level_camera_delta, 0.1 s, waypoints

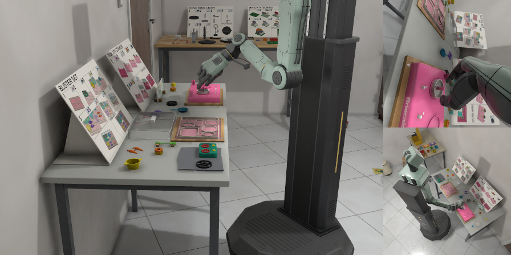R 52 522 1990, -45 80 40, -67 0 -74, 25, tips 16 27 148, 19 88 150, 8 54 76, -14 52 67. Base. Camera 601, 0 35 94, 100 1 0

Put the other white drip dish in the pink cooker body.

R492476561500527500522t503482501i500515500m500498511r501497510 B500500500
